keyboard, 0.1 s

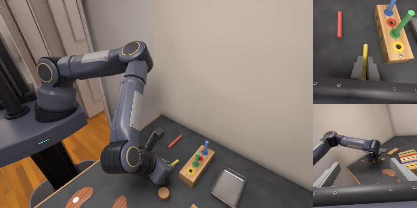R -386 221 160, 94 7 33, 29 30 -91, 110. L 28 466 313, 52 75 40, 61 0 -79, 9. Camera 483, -2 56 83, 100 3 0

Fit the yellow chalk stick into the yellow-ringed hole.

L> d1 r11 s1 x3
